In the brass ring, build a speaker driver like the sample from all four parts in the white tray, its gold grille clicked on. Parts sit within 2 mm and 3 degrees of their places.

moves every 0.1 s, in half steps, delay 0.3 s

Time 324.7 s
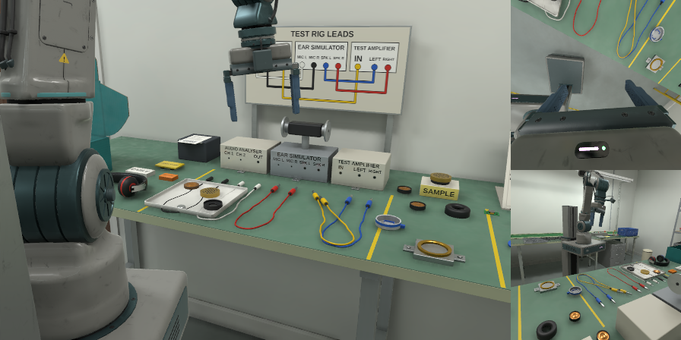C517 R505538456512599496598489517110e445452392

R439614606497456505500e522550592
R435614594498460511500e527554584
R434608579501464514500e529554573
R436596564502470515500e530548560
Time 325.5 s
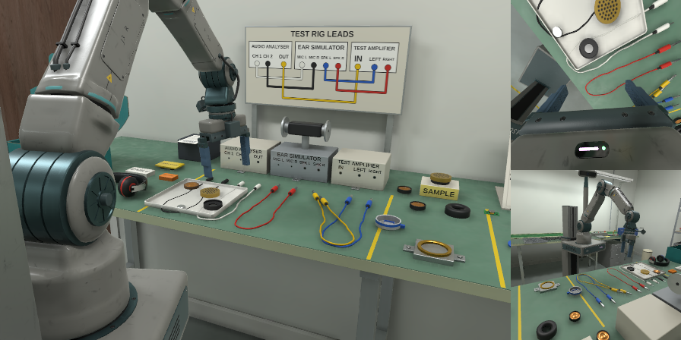C517 R482580499507600498572497570110e453472431

hold
hold
hold
R500500500
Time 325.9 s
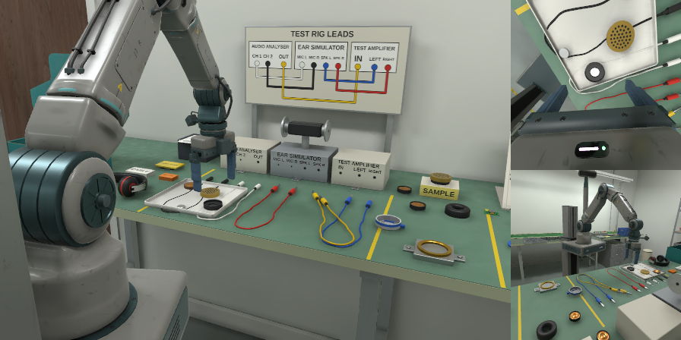C517 R475590504501600500565500576110e457477436

R500500500500500500460
R499506502500500500460
R496514502502500501463
R493528503
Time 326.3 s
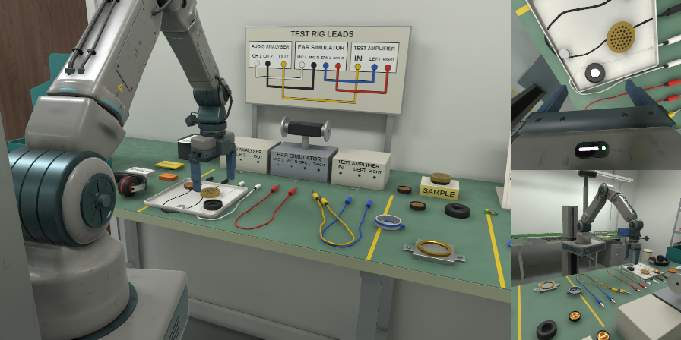C517 R474590504500600500565500576110e457478436

R493540503
R493538503
R496528502
R500514500
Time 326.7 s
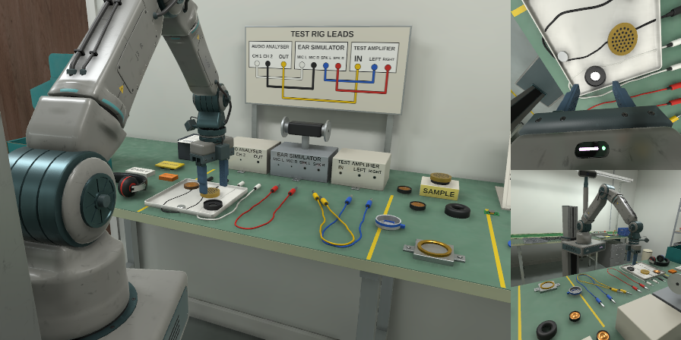C517 R474593505500600500565500576062e457479438

R500504500
hold
hold
hold
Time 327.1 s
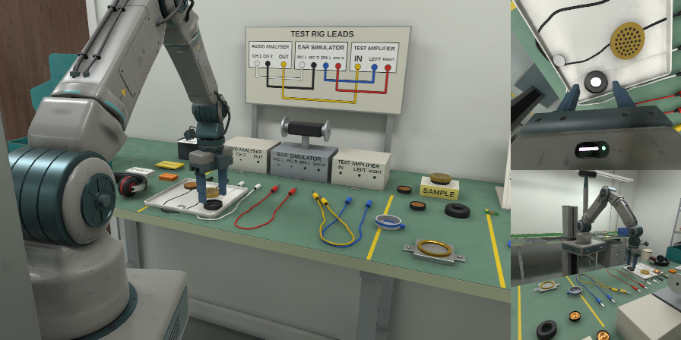C517 R473600505500600500565500576062e457482441

R500508500
R500516500
R499518502
R500516500
R500510500
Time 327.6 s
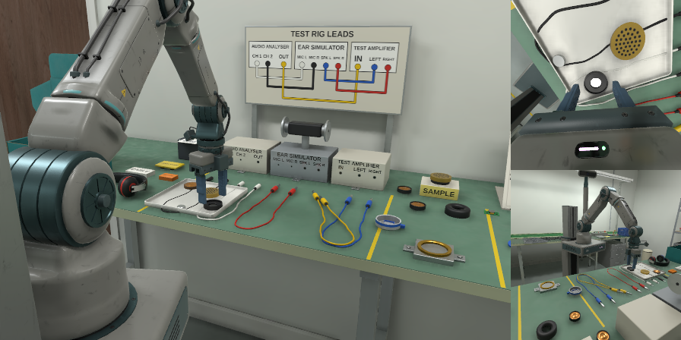C517 R473600505500600501565500576062e457482441

R500506500
hold
hold
R500500500500500500484
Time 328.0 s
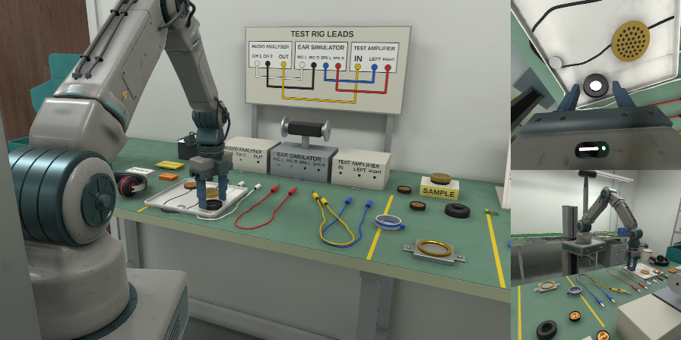C517 R473604506500600500565500576062e458484442

hold
hold
hold
R500500500500500500495
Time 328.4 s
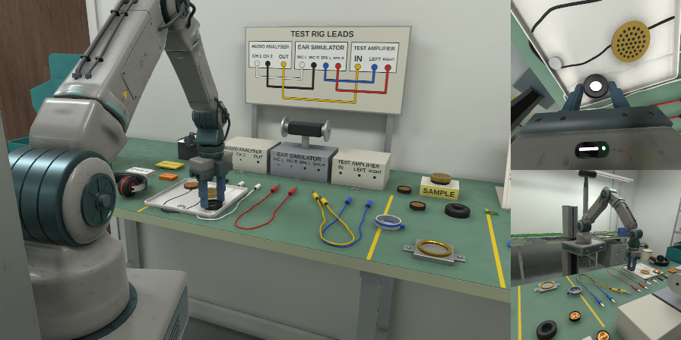C517 R473604506500600500565500576049e458484443

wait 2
R500486500
R504472498
R515458490
R531450483
R556452473500506500500
R579464461498514499500
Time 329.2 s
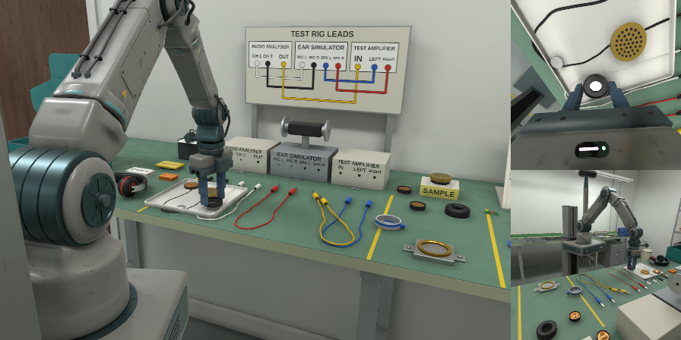C517 R473601506500600501565500576049e458483441

R590478454497524501500
R593486453499528502500
R592492455500530500500
R594494456501532498500
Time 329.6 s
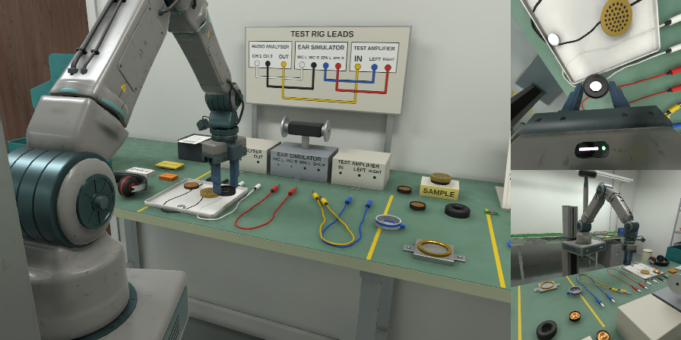C517 R484591500500600500568500573049e462477434

R592498455501532498500
R593498453500532500500
R595500454500532500500
R595500454500532500500
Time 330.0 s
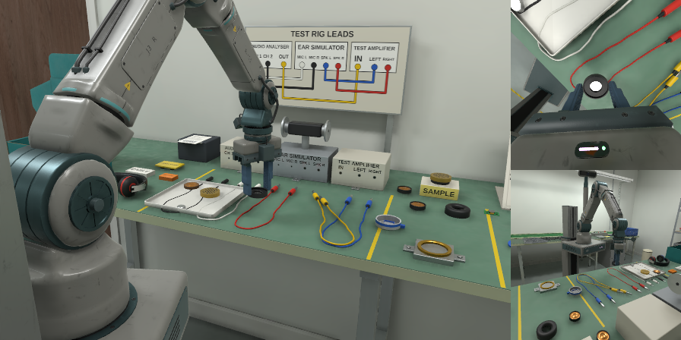C517 R502589491500600500581500558049e469476429

R593500453500530500500
R593500453500530500500
R592500455500532500500
R592500455498532499500
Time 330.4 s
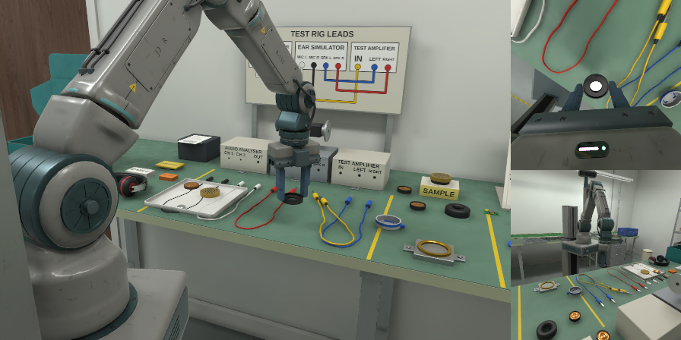C517 R524589479500600500594500534049e478477426

R592500455499530497500
R592500455501530498500
R593500453500532500500
R593500453500532500500
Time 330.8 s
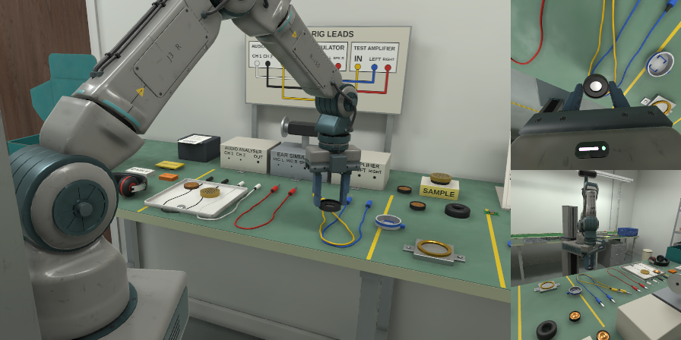C517 R545589469500600500599500511049e487481424

R593502453500532500500e545540494
R592504455501532498500
R592506455501530498500
R589510456500530500500
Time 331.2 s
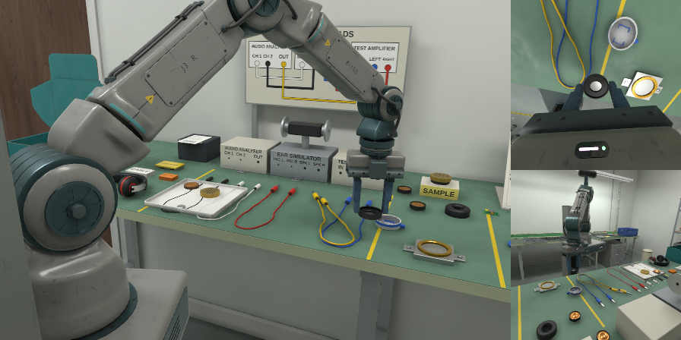C517 R562589460500600500600500490049e497488421

R576518462500524500500
R558526474501518498500
R530526485
R510524494
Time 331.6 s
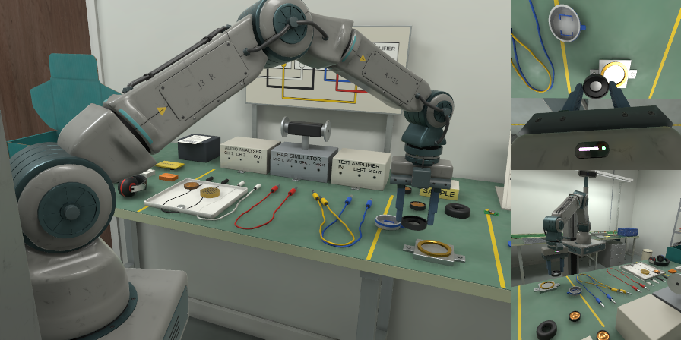C517 R582590449500600500595500468049e508499418

R500514500
hold
hold
hold
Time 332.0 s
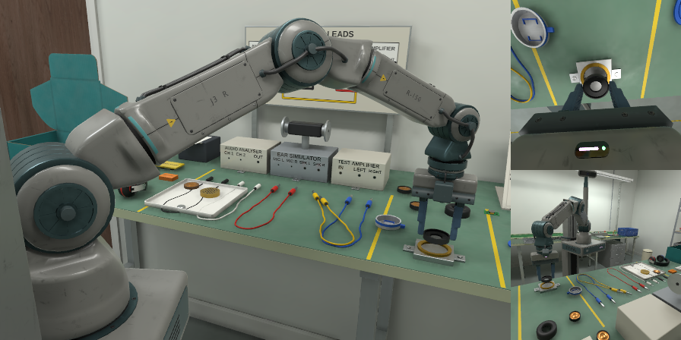C517 R592596444500600501590500457049e514506417

R500500500
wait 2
R503514507
R504526512499502502500
R504526509
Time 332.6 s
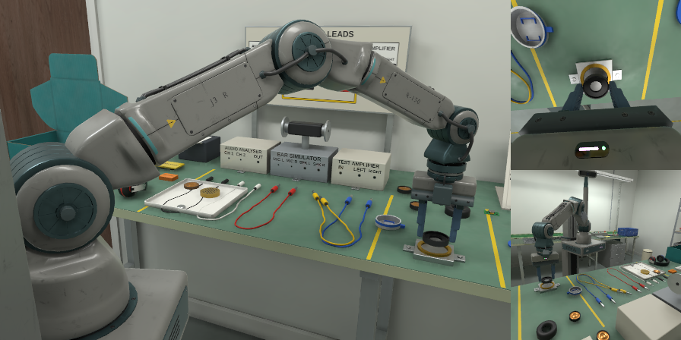C517 R592597444500600501591500457049e514507417

R501518503
R500510500
R500508500500500500510
R500504500500500500508
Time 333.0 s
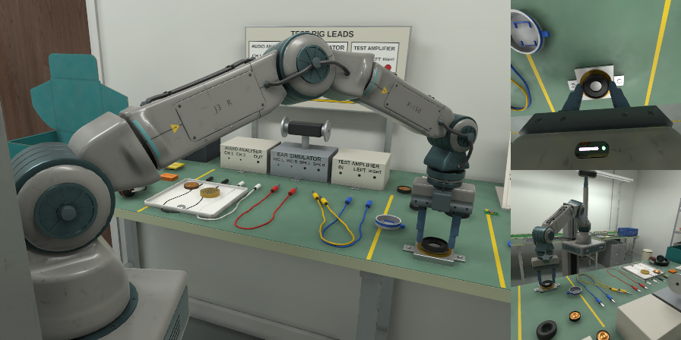C517 R593601446499600500590501457049e516511418

hold
hold
hold
hold
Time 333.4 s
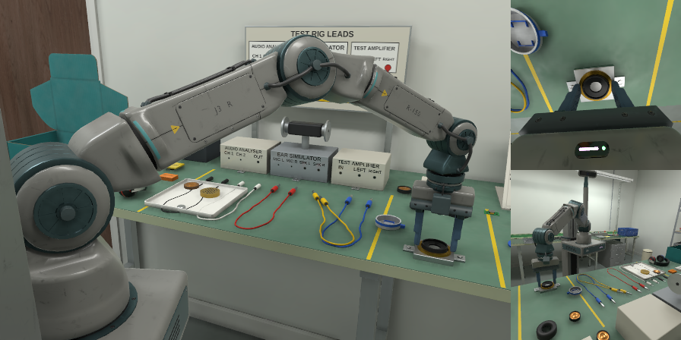C517 R593603446500600500590500457058e516512418

R500486500
R496472502
R480458507
R459452515500500500478
R433456525
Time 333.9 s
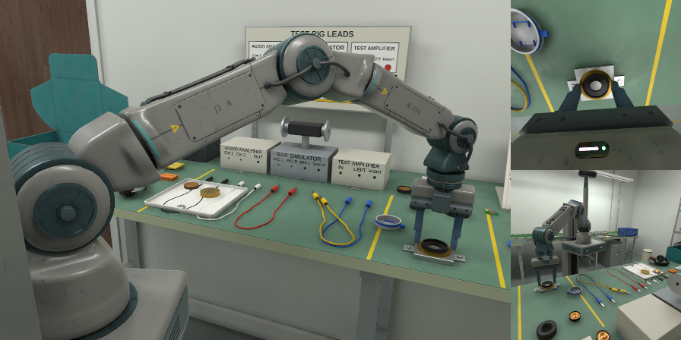C517 R593601446500600500590500457057e516511418

R412468534
R401480537
R400488538
R400494538
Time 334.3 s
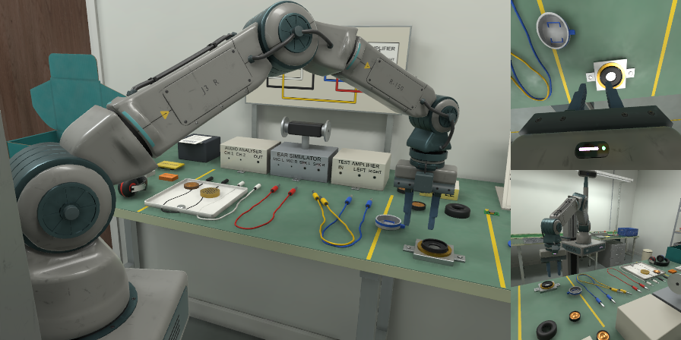C517 R582592450500600500590500457035e509500419

R400496538
R399498537
R399500537
R399500540
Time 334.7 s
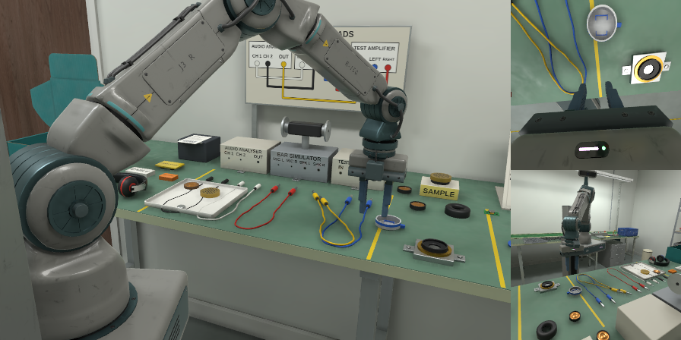C517 R561589459500600500590500457035e495487423

R399500540e437476516
R400500538
R400500538
R400498538
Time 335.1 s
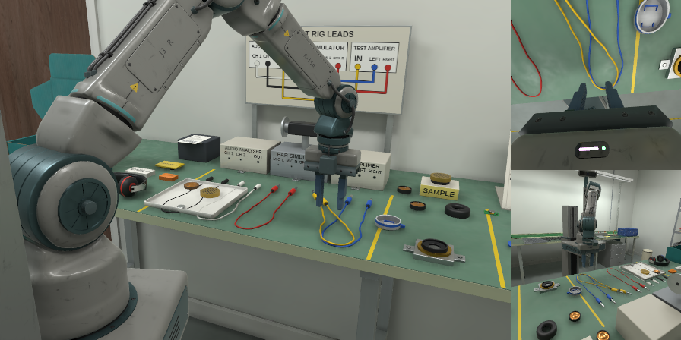C517 R539589468500600500590500457035e482479426

R399500537500498500500
R399500540
R399500540
R400500538
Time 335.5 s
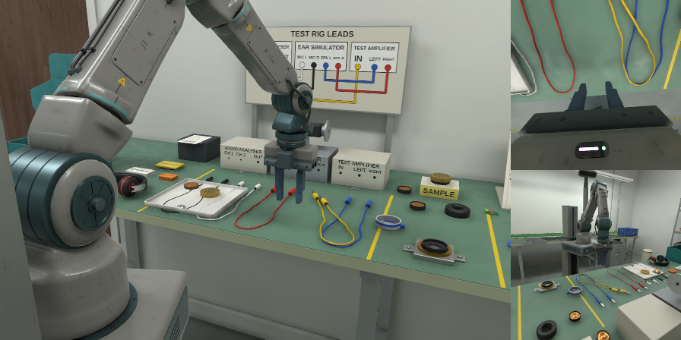C517 R520589475500600500590500457035e469475429

R399500537
R400500538
R400502538
R400504538
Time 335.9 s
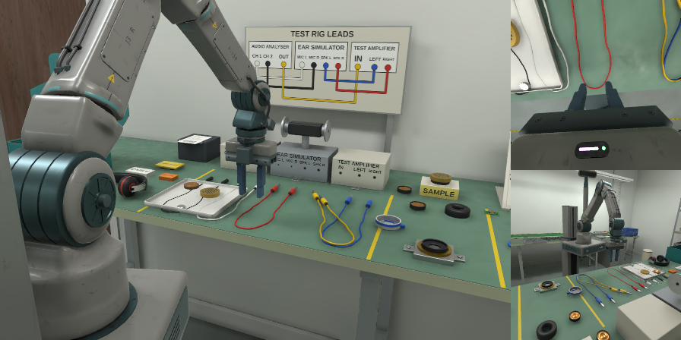C517 R495589485500600500590500457035e457473431

R399506540
R400512538
R406518537
R423528531
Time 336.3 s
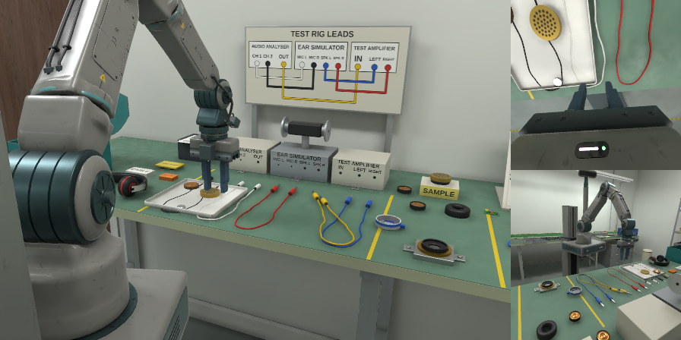C517 R474590494500600500590500457035e447473433

R445538521
R471538510
R491528504502500501500
R500514500
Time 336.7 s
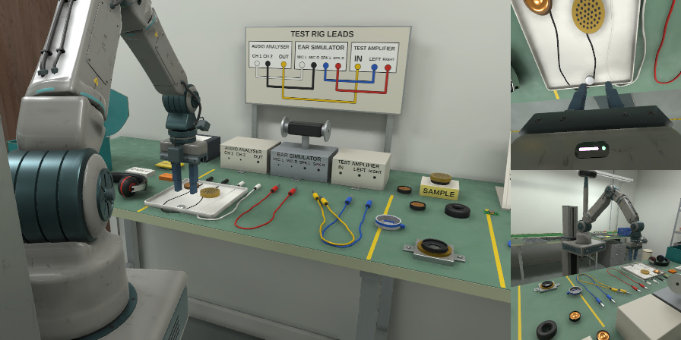C517 R455595501500600499590499457035e437476437

hold
hold
hold
hold
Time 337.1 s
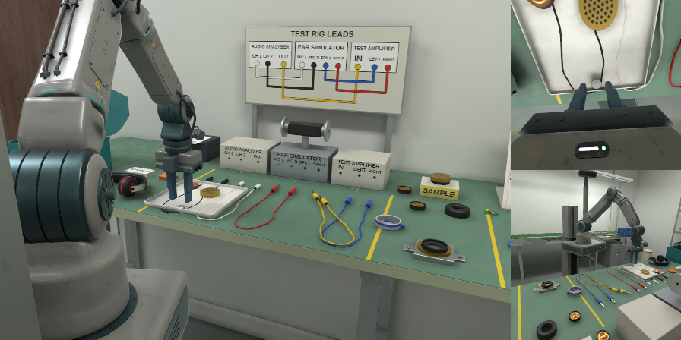C517 R453600502500600500590500457035e436480441

R504508505
R507514509
R505518508
R501516503
R499510497
R499504495
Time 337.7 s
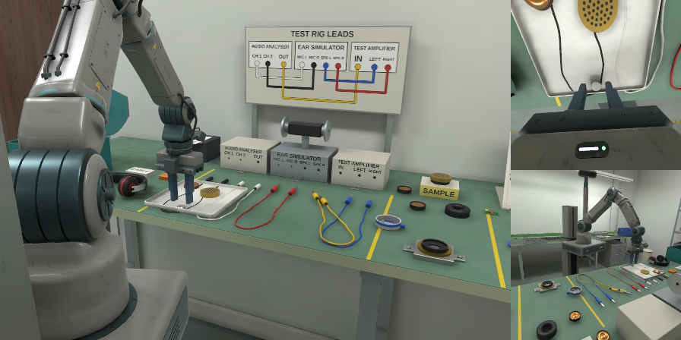C517 R454601503500600500590500457035e436481442

R497502493
hold
R498500499
R501500498500500500482
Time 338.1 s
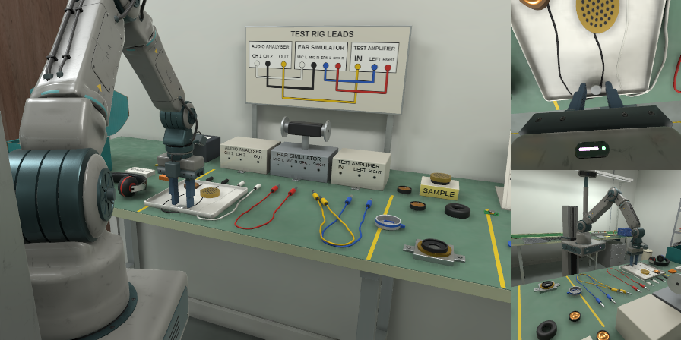C517 R454604503500600500590500457035e436482443

hold
R500500500
hold
hold
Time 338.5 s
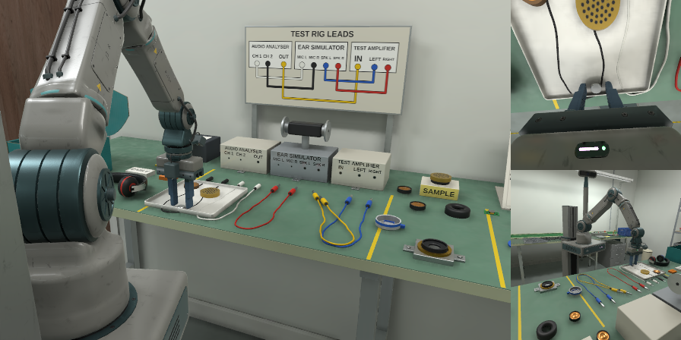C517 R453604502500600500590500457024e436482443

R500500500500500500495
hold
hold
R500486500
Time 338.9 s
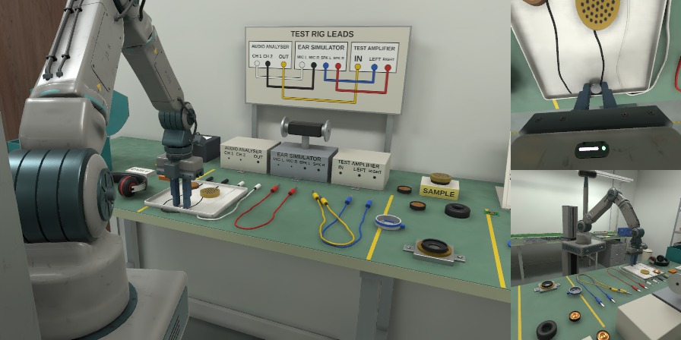C517 R453604502500600500590500457021e436482443

R503472499e491486488
R517456491
R534448486
R564452475
R588464466
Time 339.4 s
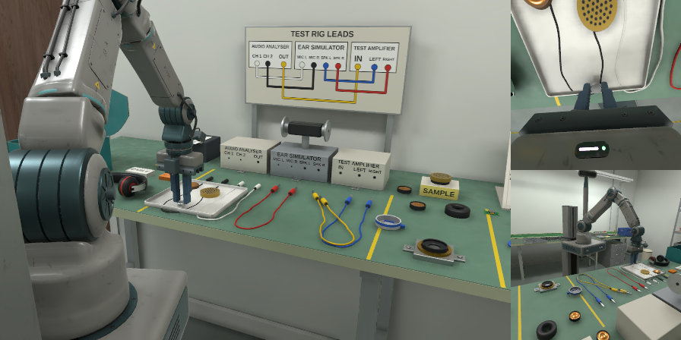C517 R454600502500600500590500457021e436480441

R599478463
R600486462
R600492462
R600496462
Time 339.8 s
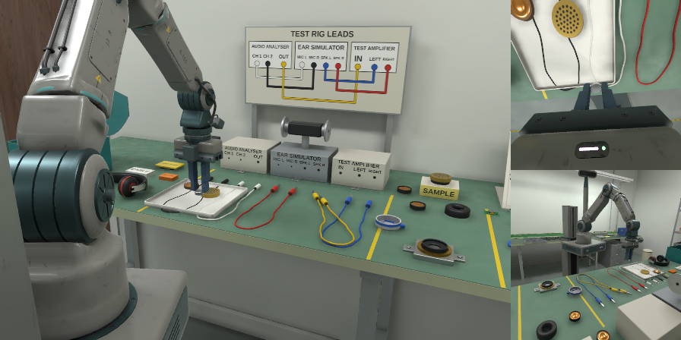C517 R469591496500600500590500457021e441474435

R601498463
R601500463
R601500463
R600500462
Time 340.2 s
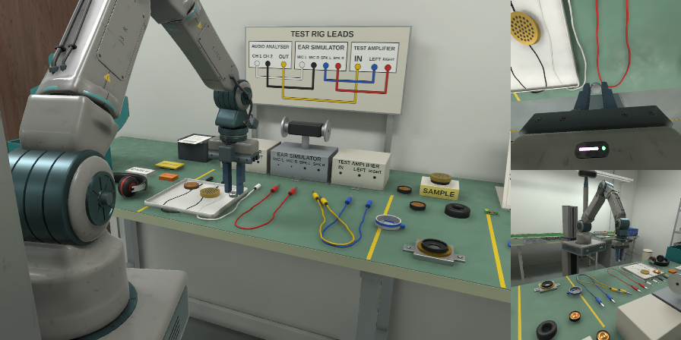C517 R490589488500600500590500457021e452472432

R600500462
R601498463
R601500463
R600500462
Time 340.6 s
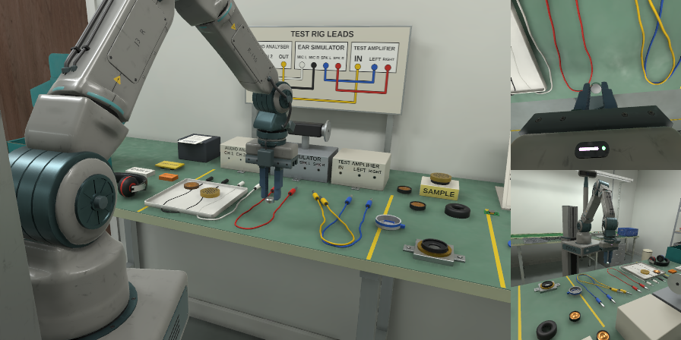C517 R512589479500600500590500457021e464474430

R600500462
R600500462
R601500463
R601498463
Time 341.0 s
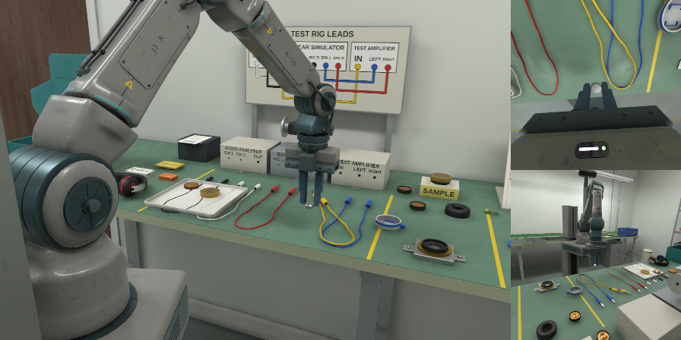C517 R531589472500600500590501457021e476477428

R600500462498502499500
R600500462
R600502462
R600504462
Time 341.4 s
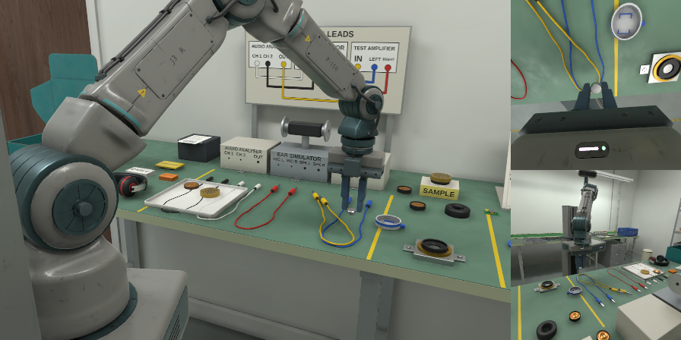C517 R556589462499600500590501457021e489483425

R600508462
R598514465
R580524471
R559532479
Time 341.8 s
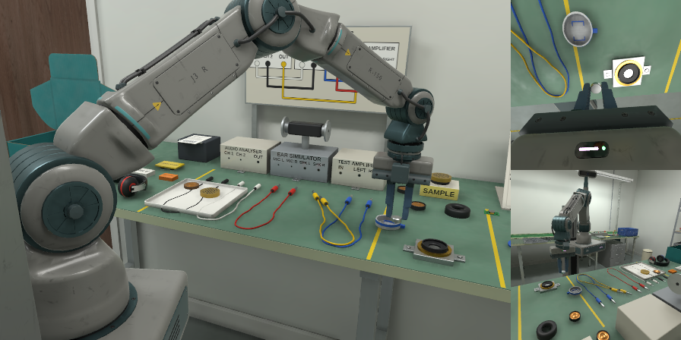C517 R575590454500600500590500457021e502493421

R532530489
R509526496
R499516502
hold
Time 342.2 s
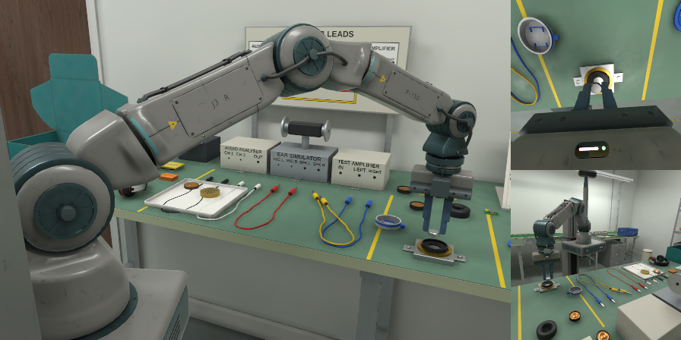C517 R592595448499600500590500457021e514508417

hold
hold
R500500500500500500519
R500500500
hold
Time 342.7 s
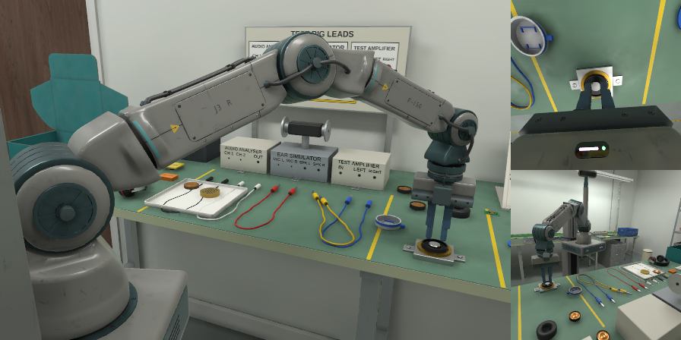C517 R594598447500600500590500457016e516511417

hold
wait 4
R500486500
R496472502
R475466515
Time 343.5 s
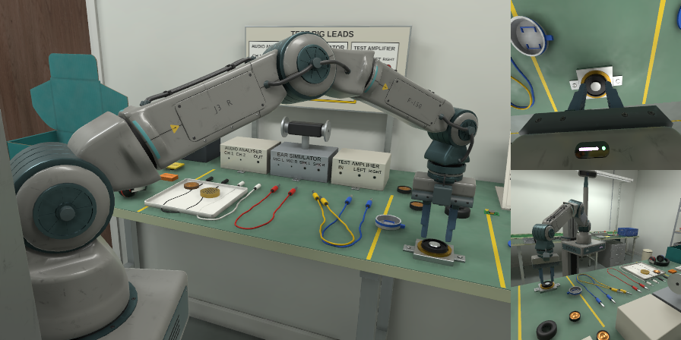C517 R594598447500600500590500457035e516511417

R451468531500500500518
R429474548
R415482556
R407490561
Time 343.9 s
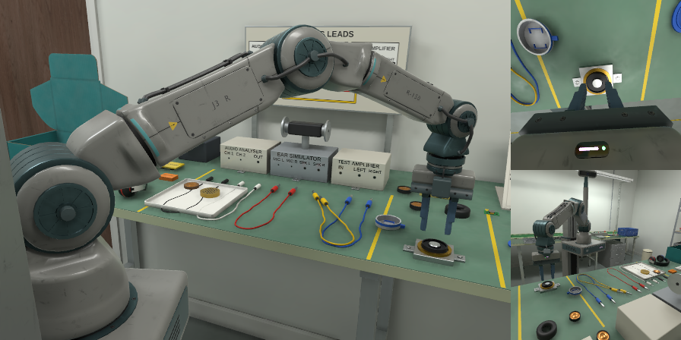C517 R592594448500600500590500456035e514507418

R407494561
R407496561
R409498562
R407500561
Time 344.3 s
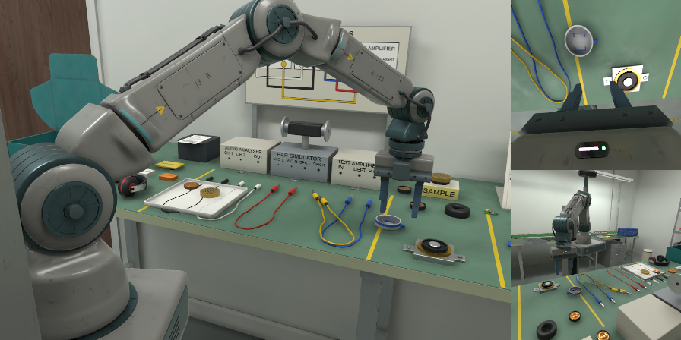C517 R575590460500600500590500456053e502496424

R407500561
R407500561
R407500561
R409500562
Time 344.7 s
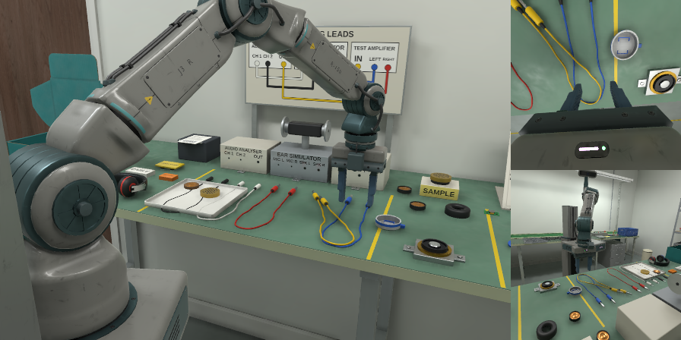C517 R555589474500600500590500457053e490489430

R410498560
R409498562
R407500561
R407502561
